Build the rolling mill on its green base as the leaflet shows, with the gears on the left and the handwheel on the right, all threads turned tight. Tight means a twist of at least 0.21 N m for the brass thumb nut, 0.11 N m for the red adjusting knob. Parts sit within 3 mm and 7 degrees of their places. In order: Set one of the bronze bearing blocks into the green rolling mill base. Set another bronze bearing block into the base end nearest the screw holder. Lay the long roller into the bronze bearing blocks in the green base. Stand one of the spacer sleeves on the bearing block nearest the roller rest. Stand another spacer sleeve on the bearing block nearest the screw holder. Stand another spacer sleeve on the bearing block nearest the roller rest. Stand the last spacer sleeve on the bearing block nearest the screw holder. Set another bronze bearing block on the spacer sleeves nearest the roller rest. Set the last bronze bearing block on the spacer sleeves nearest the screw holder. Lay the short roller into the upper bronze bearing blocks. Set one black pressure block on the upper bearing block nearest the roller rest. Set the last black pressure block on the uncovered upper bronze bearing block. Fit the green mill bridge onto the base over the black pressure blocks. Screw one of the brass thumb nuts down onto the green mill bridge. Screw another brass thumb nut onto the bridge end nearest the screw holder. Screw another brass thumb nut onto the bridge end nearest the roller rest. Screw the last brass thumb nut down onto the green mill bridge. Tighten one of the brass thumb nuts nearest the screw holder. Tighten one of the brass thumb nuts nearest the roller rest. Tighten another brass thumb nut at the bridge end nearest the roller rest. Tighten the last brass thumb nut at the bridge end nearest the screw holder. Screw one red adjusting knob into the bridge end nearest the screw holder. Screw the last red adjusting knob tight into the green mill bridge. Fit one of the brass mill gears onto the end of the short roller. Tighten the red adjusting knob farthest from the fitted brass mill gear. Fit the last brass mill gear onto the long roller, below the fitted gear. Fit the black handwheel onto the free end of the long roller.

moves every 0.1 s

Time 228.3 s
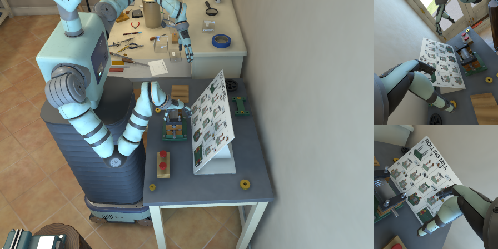C549 R489716451499600503596500528081t513490603i518589604m503590605e430724406 L497700537500600500455500589081t513511603i518411604m503411606e440648612

R506468447507494501500
R503471453500496500500e506479462
R500476461496497499500e505480468
R499481469494498498500e503482474
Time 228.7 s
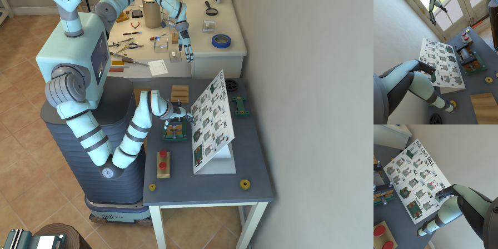C549 R491703428499600505593499536081t513490603i518589604m503590605e432715388 L497700537500600500455500589081t513511603i518411604m503411606e439648612

R499486477494499499500e502486482
R498491484496499499500e501491489
R498495492e500496494
R499498498499500500500e501498498
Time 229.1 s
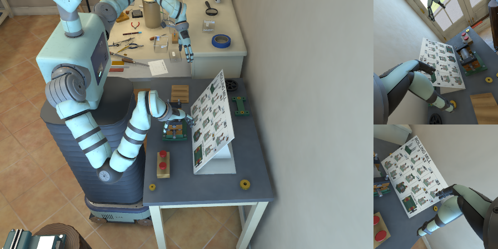C549 R491700422500600500593500537081t513490603i518589604m503590605e432711382 L497700537500600500455500589081t513511603i518411604m503411606e439648612

hold
hold
hold
R499502500e497493486 L499502499e502507500
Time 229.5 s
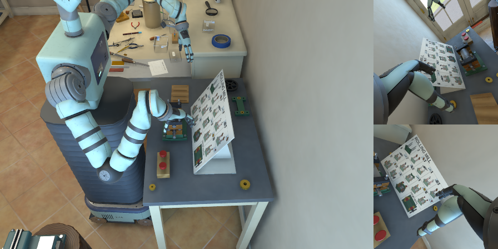C549 R491700422500600500593500537081t513490603i518589604m503590605e432711382 L497700537500600500455500589081t513511603i518411604m503411606e439648612

R499508500e493484468 L499508499e502515500
R499515499e493482461 L499515500500500501500e502521501
R499520499e494485464 L499520500e503525501
R500525499e494488470 L500524500e503528501
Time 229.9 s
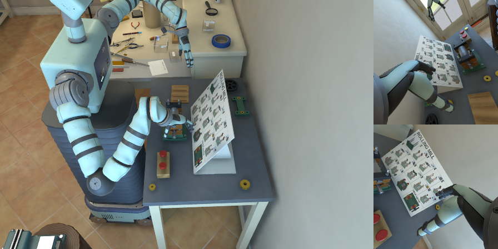C549 R491709422500600499593500537081t513490603i518589604m503590605e429704367 L497709537498600500455499589081t513511603i518411604m503411606e440656612

R500525500e495492476 L500525500e503527501
R499522500e498496482 L499523500e503525501
R498519500e500498486 L499519500e502523501
R498519500501500501500e501499488 L498519500e503523501
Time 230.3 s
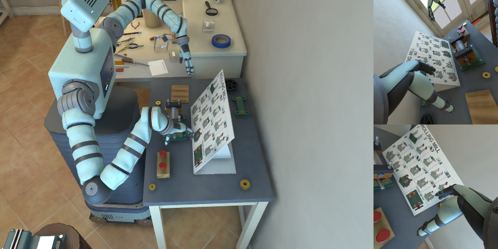C549 R491718422500600500593500537081t513490603i518589604m503590605e428702359 L498719537499600500455499589081t513511603i518411604m503411606e441668613

R499519499e502500490 L498519500e503522501
R499520500500500500500e501499490 L499520500e503522501
R499519500e501498491 L499518500e503521501
R499516500e501497492 L499517500e503519501
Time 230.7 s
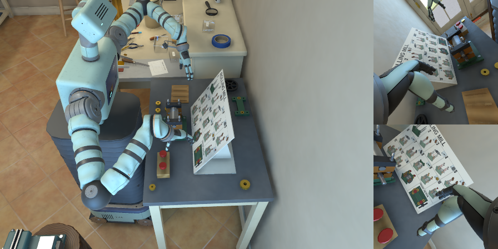C549 R491729422499600500593501537081t513490603i518589604m503590605e428701354 L497729537499600500455499589081t513511603i518411604m503411606e442677614

R498515500e501496493 L498516500e503518501
R498512500e501493494 L498512500e502517502
R498506500500500499500e501488495 L498506500e501513501
Re500487497 L498500500500500499500
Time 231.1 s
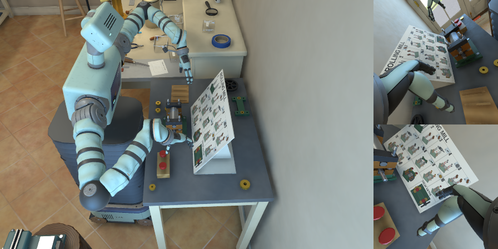C549 R491734422500600499593500537081t513490603i518589604m503590605e429697351 L497734537499600500455499589081t513511603i518411604m503411606e442684614

hold
hold
hold
hold
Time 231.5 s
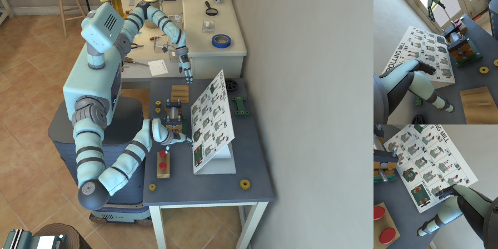C549 R491733422500600500593500537081t513490603i518589604m503590605e428695351 L497733537500600500455500589081t513511603i518411604m503411606e442684614

L516506509496494503500t500491501i500504501m500504499
L533512517491488506500t500485501i500509501m500509499
L543517521490484507500t500491501i500512501m500511500
L549520522491482507500t500493500i500511500m500511500
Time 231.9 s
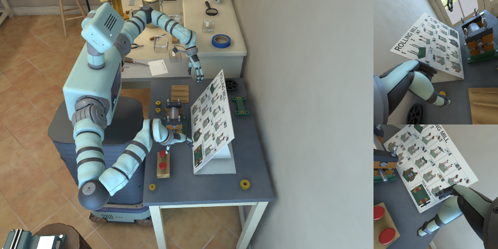C549 R491734422500600500593500537081t513490603i518589604m503590605e428695351 L512739544491599487439505579065t513499604i517422605m504420605e445689614

L552522518493483506500t500496500i500504500m500506500
L553524513496484506500t500498500i500499500m500501500
L553526508499485506500t500491500i500504500m500502500
L553527503501486506500t500499500i500502500
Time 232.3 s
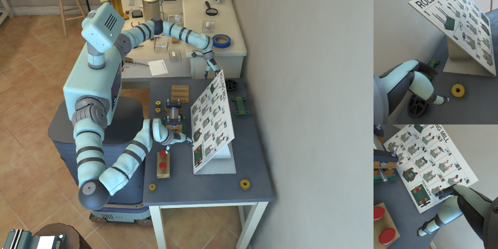C549 R491734422500600500593500537081t513490603i518589604m503590605e428695351 L536751549485597479422501562055t513493604i517426605m504425605e457702607

L553527497503485506500t500495500i500502500
L553526490504483505500t500503500
L550522481504480503500
L546517473504477500500
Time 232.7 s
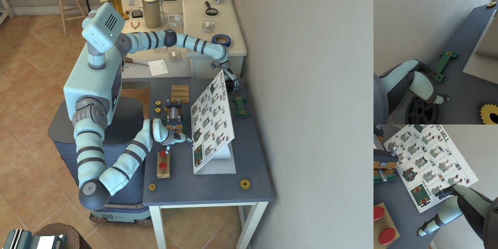C549 R491734422500600500593500537081t513490603i518589604m503590605e428695351 L559762543482596478408492539055t513494604i517426605m504426605e475709589

L539510466504474497500
L530505463503473495500
L521503467503477494500
L513502473502483494500
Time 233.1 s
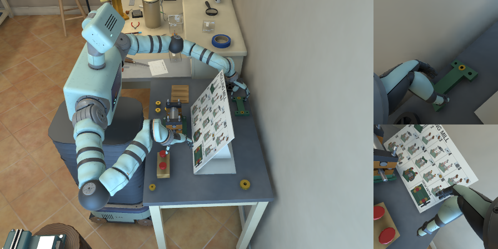C549 R491734422500600500593500537081t513490603i518589604m503590605e428695351 L571765529495598478400496504056t513495604i517426605m504426605e484709574

L507502482501489495500e508499484
L502503491501495497500
L500501497
hold
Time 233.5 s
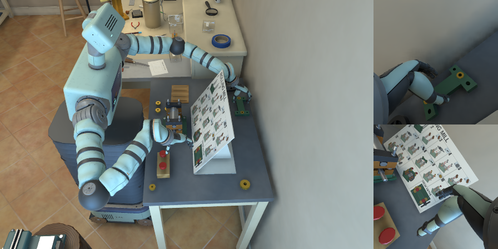C549 R491734422500600500593500537081t513490603i518589604m503590605e428695351 L573767525500598479400500497056t513495604i517426605m504426605e486709570

hold
L499510500
L499520500500499500500
L500517500
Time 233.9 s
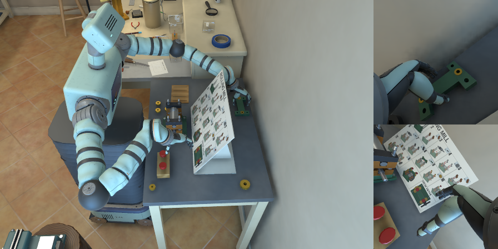C549 R491734422500600500593500537081t513490603i518589604m503590605e428695351 L573771525500598479400500496056t513495604i517426605m504426605e486712568

L499510500
L498504500
L498500501
hold
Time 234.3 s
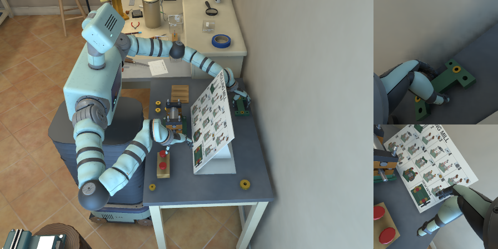C549 R491734422500600500593500537081t513490603i518589604m503590605e428695351 L573774525501598479400500496056t513495604i517426605m504426605e486713567

hold
Lt500496501i500502500m500503501
Lt500494501i500504500m500505501
Lt500495500i500504500
Li500504500m499505500
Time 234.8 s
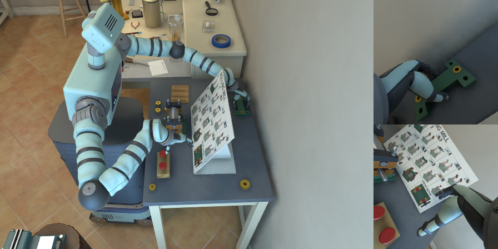C549 R491734422500600500593500537081t513490603i518589604m503590605e428695351 L573774525501598479400500496049t513490605i517430605m504427605e486713567

Lt500498500i500505500m499505500
Lt500496500m500505500
Li500505500m500505500
Lt500496500i500505500m500505500
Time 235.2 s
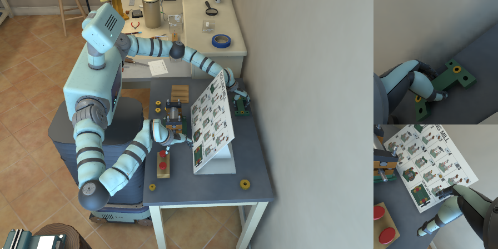C549 R491734422500600500593500537081t513490603i518589604m503590605e428695351 L573774525501598479400500496040t513486605i517436606m504431605e486713567

Lt500496500i500505500m500505500
Lt500496500i500506500m500505500
Lt500501500i500506500m500505500
Li500501500m500505500
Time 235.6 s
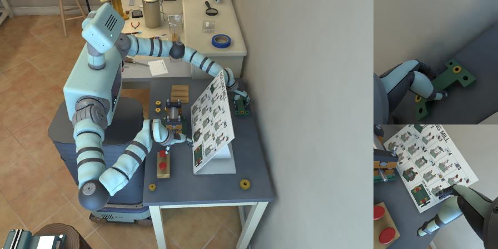C549 R491734422500600500593500537081t513490603i518589604m503590605e428695351 L573774525501598479400500496036t513486605i517439606m504436605e486713567

Lm500505500
Lm500505500
Lm500505500
Lt500499499i500503499m499500500
Lt501486498i500510498m500504499
Lt502474493i500518495m500508498
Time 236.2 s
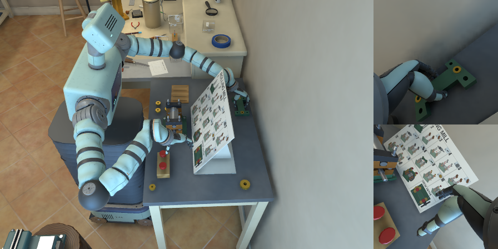C549 R491734422500600500593500537081t513490603i518589604m503590605e428695351 L573774525501598479400500496033t513485604i517440605m504439605e486713567

Lt503467488i499524492m500511496
Li499523492
Lt503468488i499524491m500512496
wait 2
L498483507498500501500
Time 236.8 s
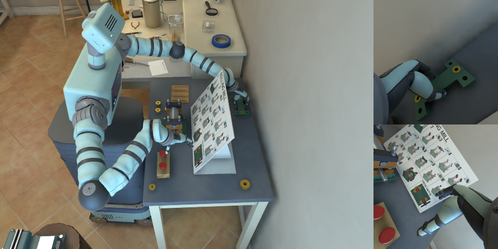C549 R491734422500600500593500537081t513490603i518589604m503590605e428695351 L573774525500598479400499496030t512483604i515440605m503440605e486713567

R499498501 L498468516497500502500
L497457529494501504500
L493453542491502506500
L491454549489502507500
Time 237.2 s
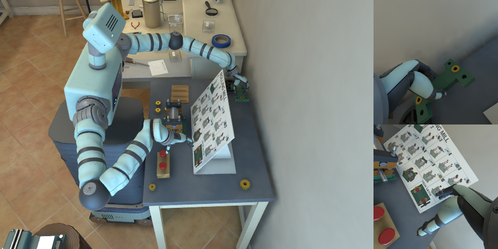C549 R491734422500600500593500537081t513490603i518589604m503590605e428695351 L571758539493595469400492498030t513483604i515440605m503440605e483707578

L490457551489501508500
L487459550489501508500
L484459549489501508500
L479457545490501509500
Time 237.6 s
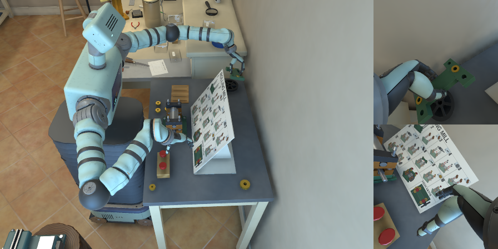C549 R491734422500600500593500537081t513490603i518589604m503590605e428695351 L565742561480587455402479502030t513483604i515440605m503440605e477701588

L473456540491500508500
L465454529492498507500e477479526
L458454516494497506500t502468488m501511497e470477530
L453457500497496504500e463475531
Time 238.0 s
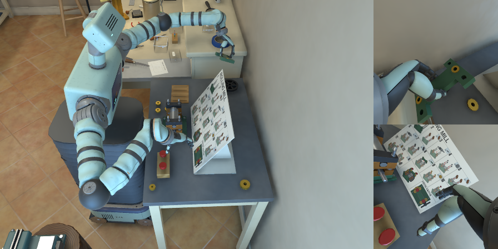C549 R491733422500600500593500537081t513490603i518589604m503590605e428695351 L549724571474580446405470501030t511483604i515440605m503440605e467692600

L451461485499495502500e459473528
L451467472501495501500
L453470464503495500500
L456475458504495499500
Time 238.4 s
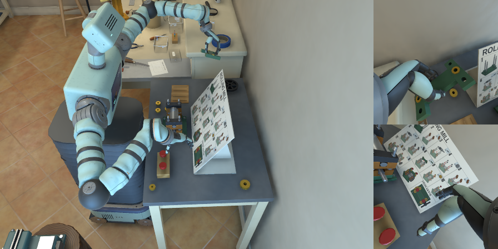C549 R491733422500600500593500537081t513490603i518589604m503590605e428695351 L531714560478581446405470493030t510482604i515440605m504439605e449680611

L459479454505496498500
L462482450506497498500
L466485447507497497500
L472490444508499496500t506468488i502525491
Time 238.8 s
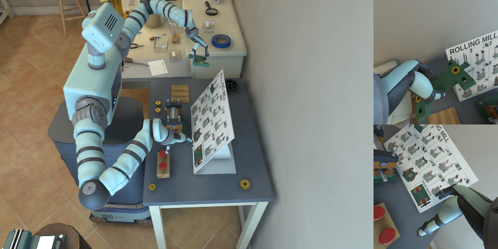C549 R491734422500600500593500537081t513490603i518589604m503590605e428695351 L513708536485588455404476484030t510482604i515440605m504439605e448675610

L478494441508500495500
L485500439508502495500
L492505439508504494500
L500509441508505493500
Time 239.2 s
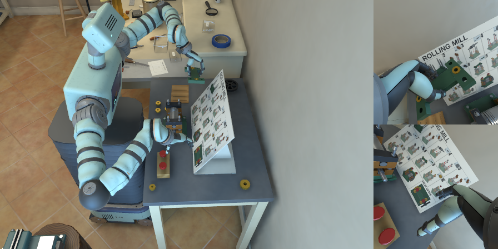C549 R491734422500600500593500537081t513490603i518589604m503590605e429695351 L509711509492594468402486485030t510483604i517441605m504439605e470675596

L505512444507506493500
L509513452506506493500
L511513461505506494500
L510511471503505495500t506468488i500524492m499512496
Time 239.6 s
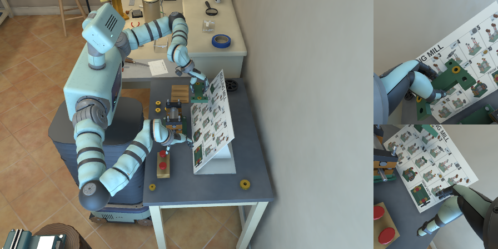C549 R491734422500600500593500537081t513490603i518589604m503590605e428695351 L514718489498598478400497494030t511483604i517441605m504440605e486678574

L509508480502504496500
L505502491
L501498499
hold
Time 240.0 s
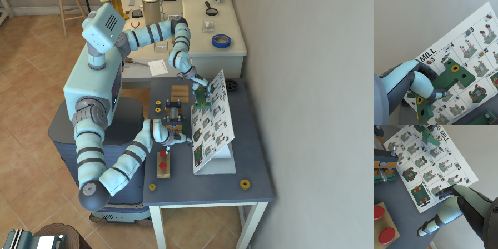C549 R491734422500600500593500537081t513490603i518589604m503590605e428695351 L516720485500598479400500496030t513483604i516441606m503441605e489680568

hold
hold
hold
L499496503
hold
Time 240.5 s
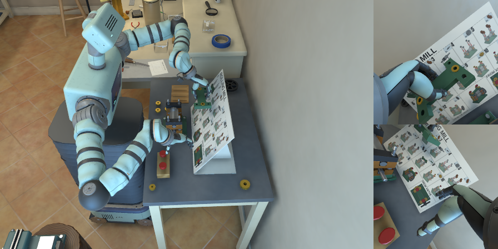C549 R491734422500600500593500537081t513490603i518589604m503590605e428695351 L516720485500598479400500496030t513483604i516441606m502441605e488680568

L499496503
L499496502
Lt502467488i501524491m501510496
B499500500
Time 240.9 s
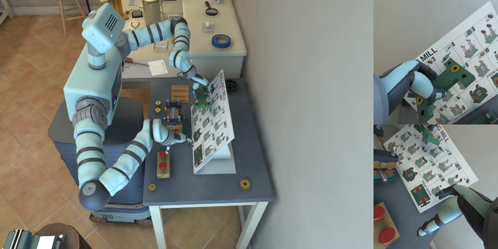C549 R491734422500600500593500537081t513490603i518589604m503590605e428695351 L516720485500598479400499496030t513483604i516441606m503441605e488680569

B491499500
B477498501
B462496502
B452495502
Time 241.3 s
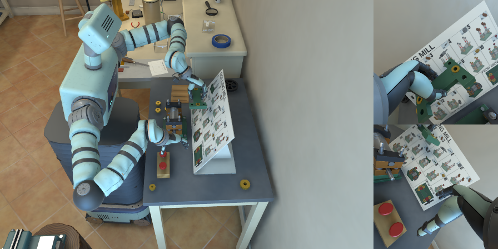C549 R483734422499600500593501537081t513490603i518589604m503590605e419694351 L508721485500598479400499496030t512483604i516441606m503440605e478680569

B449495502
B453495502
B462496502
B476498501
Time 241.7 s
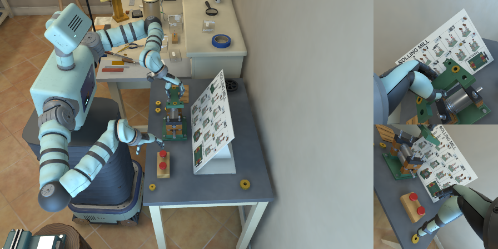C549 R460733421501600500593499538081t513490603i518589604m503590605e400695350 L484719485501598479400500495030t512483604i516441606m503440605e457680568

hold
hold
hold
hold
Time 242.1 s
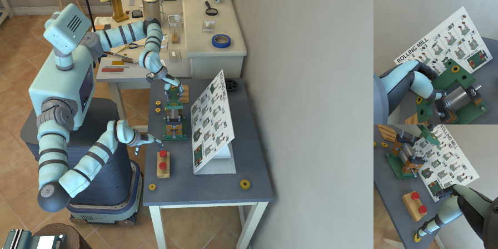C549 R460734421500600500593500538081t513490603i518589604m503590605e398696350 L485721485500598479400499495030t512483604i516441606m503440605e455681568

hold
hold
hold
hold
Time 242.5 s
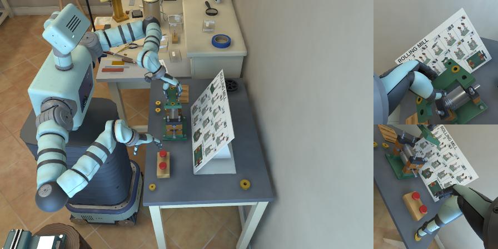C549 R459733421500600500593500538081t513490603i518589604m503590605e397695350 L483720485501598479400500495030t512483604i516441606m503440605e455680568

L500508501
L498518501
L496519501
L496515501
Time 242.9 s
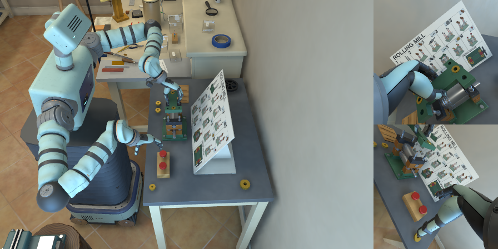C549 R460734421500600500593500538081t513490603i518589604m503590605e397695350 L484727485500598479400499495030t512483604i516441606m503440605e456685568

L498510501
L499505501t502467488m500511496
L499501501
hold
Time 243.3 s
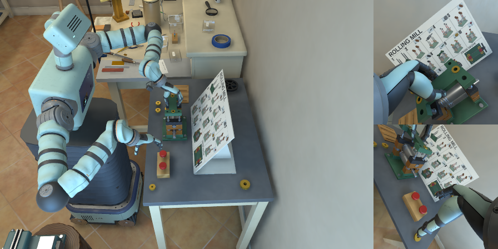C549 R459734421500600500593500538081t513490603i518589604m503590605e397695350 L484732485501598479400499495030t512483604i516441606m503440605e456688568

L498497501
hold
hold
hold
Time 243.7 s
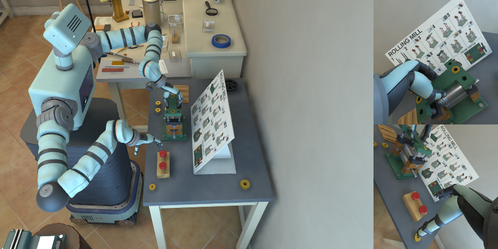C549 R459734421500600500593500538081t513490603i518589604m503590605e397695350 L483732485501598479400499495030t511483604i515441606m502440605e456688568

hold
hold
hold
L498495500
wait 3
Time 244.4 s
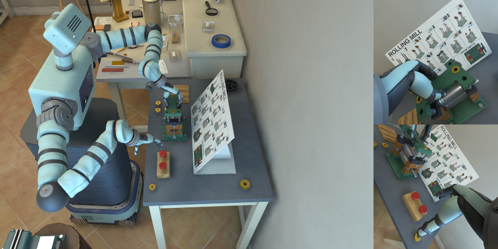C549 R459734421500600500593500538081t513490603i518589604m503590605e397695350 L483732484501598479400500495030t511483604i515441606m502440605e456688568

L501497499504501499500
L502496497508501499500
L501496498
hold
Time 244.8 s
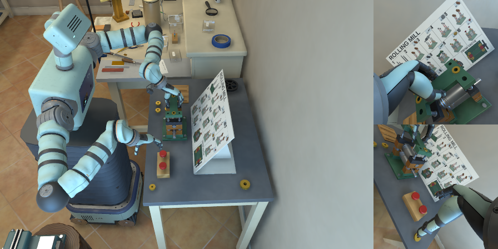C549 R460734421500600500593500538081t513490603i518589604m503590605e397695350 L484732483501599486400501496030t511483604i515441605m502440605e457686564

R498498501 L498497501
L498498502
L498500502
L499500501
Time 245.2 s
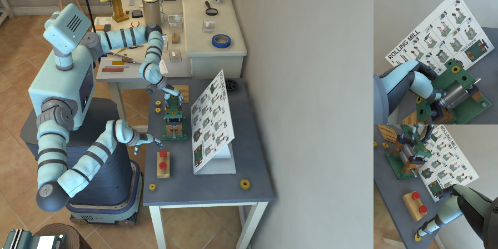C549 R459734421500600500593500538081t513490603i518589604m503590605e397695350 L484733484501599486400500496030t511483604i515441605m502440605e457687564

L499500500
L498499501
L498498501
hold
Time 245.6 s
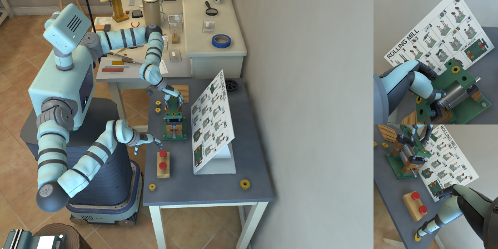C549 R459734421500600500593500538081t513490603i518589604m503590605e397695350 L484734484501599486400501496030t511483604i515441605m502440605e457688564

hold
L499498501
L499500502
L499500502
L498498502
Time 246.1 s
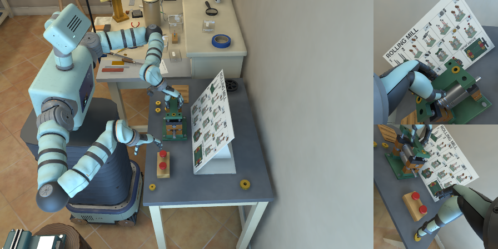C549 R459734421500600500593500538081t513490603i518589604m503590605e397695350 L484735484501599486400501496030t511483604i515441605m502440605e457689564

L497497501501499500500
L498497501501498499500
L499497500500500499500
L499496499500502500500
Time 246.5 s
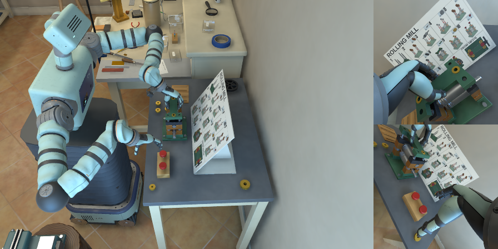C549 R459734421500600500593500538081t513490603i518589604m503590605e397695350 L484736484502599487400501495030t511483604i515441605m502440605e457688564

L499496500500503500500
L500496501
L500497501500500500500
L500497501500497500500
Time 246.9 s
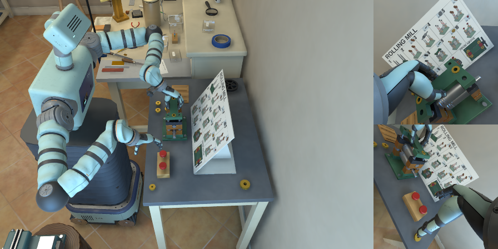C549 R459734421500600500593500538081t513490603i518589604m503590605e397695350 L484736484501599487400501497030t511483604i515441605m502441605e457689564

L500497502500497500500
L499497503t505467487m501510496
L498497503500501500500
L497497502500503500500
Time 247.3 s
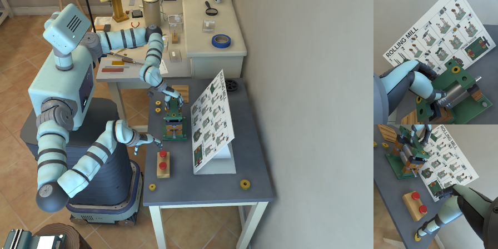C549 R459734421500600500593500538081t513490603i518589604m503590605e397695350 L484736484501599487400501495030t511483604i516441605m503440605e457689564

L497497501500503500500
L497497500
L498496499500498500500
L499496498500496500500
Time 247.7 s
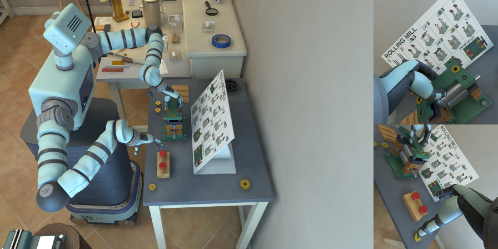C549 R459734421500600500593500538081t513490603i518589604m503590605e397695350 L484737484501599486400501498030t512483604i516441605m503440605e457689564

L500496499
L501497500500500499500
L501497501500503499500
L500497502500504500500
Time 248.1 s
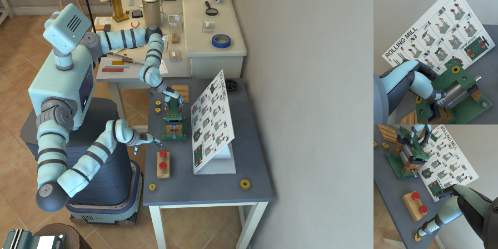C549 R459734421500600500593500538081t513490603i518589604m503590605e397695350 L485737484502599487400501497030t511484604i515441605m503441605e457689564

L500497503500501500500
L499497503500498500500
L497496502500497500500
L497496501500497500500
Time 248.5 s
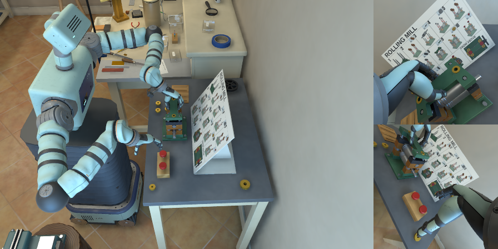C549 R459734421500600500593500538081t513490603i518589604m503590605e397695350 L484737484501599487400501496030t512483604i516441605m503441605e457689564

L498497501500499500500
L499497500500502500500
L499497500
L499497501
